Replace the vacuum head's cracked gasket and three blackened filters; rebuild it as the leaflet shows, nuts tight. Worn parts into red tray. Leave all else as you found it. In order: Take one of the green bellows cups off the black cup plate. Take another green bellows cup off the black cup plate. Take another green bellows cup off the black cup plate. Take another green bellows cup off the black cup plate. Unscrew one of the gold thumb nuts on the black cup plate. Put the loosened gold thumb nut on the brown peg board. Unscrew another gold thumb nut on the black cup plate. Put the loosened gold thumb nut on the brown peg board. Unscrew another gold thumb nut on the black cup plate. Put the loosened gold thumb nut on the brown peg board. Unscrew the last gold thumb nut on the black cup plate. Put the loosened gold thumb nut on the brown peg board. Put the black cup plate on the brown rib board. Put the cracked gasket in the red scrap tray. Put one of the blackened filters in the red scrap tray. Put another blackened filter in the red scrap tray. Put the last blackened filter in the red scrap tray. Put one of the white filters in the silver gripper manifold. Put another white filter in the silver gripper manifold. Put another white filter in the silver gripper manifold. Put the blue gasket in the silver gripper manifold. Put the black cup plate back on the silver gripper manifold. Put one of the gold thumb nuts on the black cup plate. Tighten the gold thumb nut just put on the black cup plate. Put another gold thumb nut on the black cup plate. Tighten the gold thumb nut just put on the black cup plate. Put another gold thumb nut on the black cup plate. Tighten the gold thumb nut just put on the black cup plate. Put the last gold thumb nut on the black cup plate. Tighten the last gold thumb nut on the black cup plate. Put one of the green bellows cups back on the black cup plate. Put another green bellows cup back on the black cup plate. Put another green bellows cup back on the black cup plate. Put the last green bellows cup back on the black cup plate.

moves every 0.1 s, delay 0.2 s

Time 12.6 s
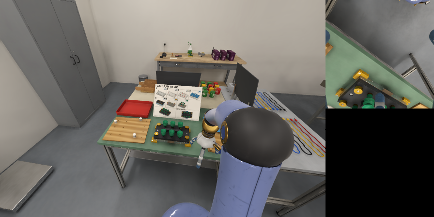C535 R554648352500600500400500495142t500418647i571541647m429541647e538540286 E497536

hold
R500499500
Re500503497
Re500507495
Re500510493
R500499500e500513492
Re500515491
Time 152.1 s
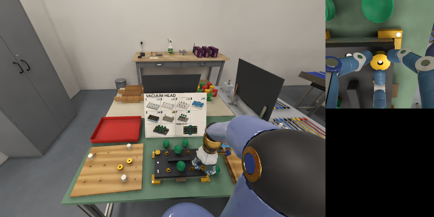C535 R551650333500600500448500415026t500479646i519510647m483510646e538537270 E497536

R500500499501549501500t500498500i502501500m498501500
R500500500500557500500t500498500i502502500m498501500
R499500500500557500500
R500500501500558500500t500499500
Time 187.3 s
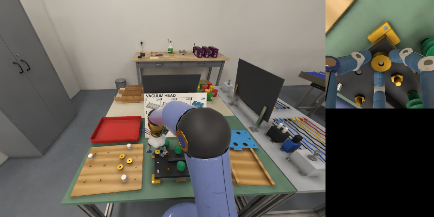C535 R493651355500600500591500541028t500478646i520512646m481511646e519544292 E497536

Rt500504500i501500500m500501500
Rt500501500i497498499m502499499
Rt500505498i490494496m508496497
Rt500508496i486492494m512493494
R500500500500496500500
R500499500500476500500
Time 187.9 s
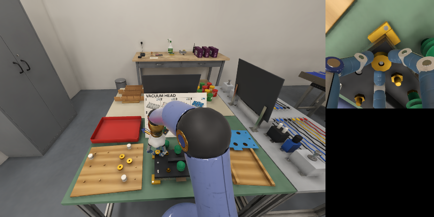C535 R493651355500600500591500541023t500482646i518511646m482510646e519544292 E497536

R500499500500454500500m512495495
R500499500500444500500t500508496i487492493m513495494
R500499500500442500500t500509496i486491493m515494493
R500499501500442500500t500510495i485489492m517493492
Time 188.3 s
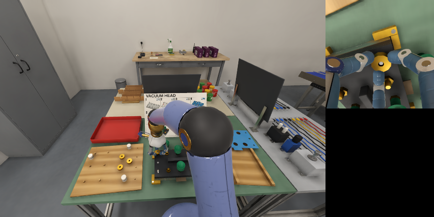C535 R493651355500600500555500584023t500482646i517511646m482509646e521544293 E497536

R500499501500441500500
R499499501500442500500t500511495m518494492
R499499500500442500500
R499499500500441500500
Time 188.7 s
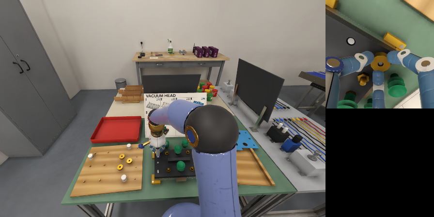C535 R494651356500600499471501596022t500482646i517511646m482508646e524544294 E497536

R499499500500442500500
R498499500500442500500
R498499499500441500500m518496491
R498499499500441500500
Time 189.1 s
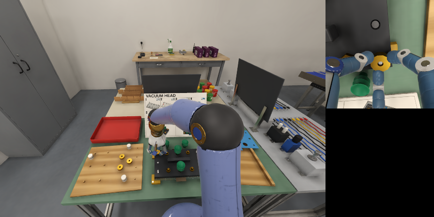C535 R494651356500600500408500539022t500482646i517510646m482508646e527544296 E497536

R499499499500442499500
R499499499500441500500
R499499498500442500500
R499499498500442500500t500512494m517496492
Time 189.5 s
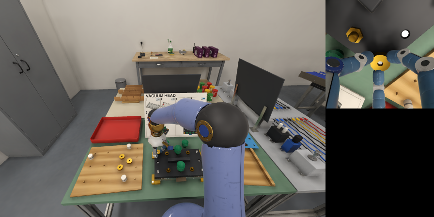C535 R494651356500600500412500453022t500481646i518510646m483508646e531545297 E497536

R499500498500441499500
R500500498500441500500
R500499498500442500500
R500499498500442499500
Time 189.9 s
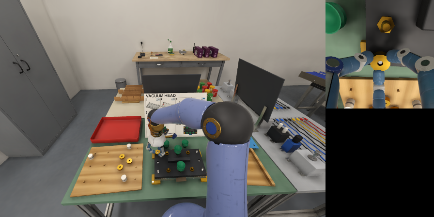C535 R494651356500600500481500402022t500481646i518509646m483508646e535545299 E497536

R500500499500446499500
R501500499499466500500
R501499499
hold
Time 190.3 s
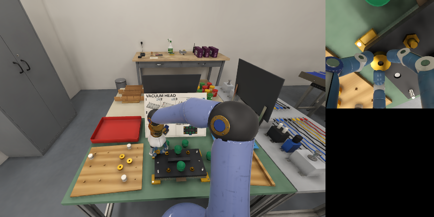C535 R493651356500600500551500414022t500481646i518509646m483509646e539547302 E497536

hold
R501500499500501500500t500506498i492496497m508498497
R501500499500503500500t500501500i499500500m501500500
R501499499500509500500t500499500i501500500m499500500
R501500499500517500500t500499500i501501500m499501500
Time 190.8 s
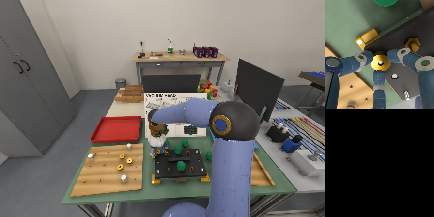C535 R493651356500600500551500414024t500481646i519509647m483509646e539547302 E497536

R501500499500533500500t500498499i501501499m498501499
R500500500500548500500t500498499i502502499
R500500500500554501500t500498499i503502500m497502500
R500499500500556501500
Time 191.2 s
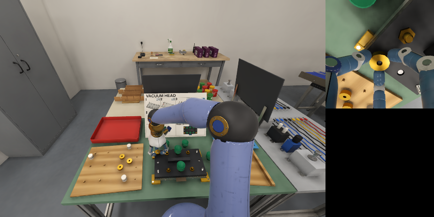C535 R494651356500600500506500400028t500477646i520510646m481510645e536546300 E497536

R500499500500557500500t500498500
R500500500500555500500i500501500m498502500
R500500500500556500500t500499501m499502501
R500499500500556500500i500501500
